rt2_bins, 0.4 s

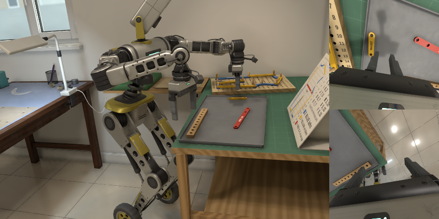R 491 -308 163, 0 0 -100, 0 -100 0, 110. L 432 266 91, 0 0 -100, 36 -93 0, 30. Base. Camera 1106 -1175 564, -59 73 -34, 79 60 -9

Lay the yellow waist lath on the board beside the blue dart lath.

0 128 127 128 128 128 128 0 128 128 128 128 128 128 186 113 127 149
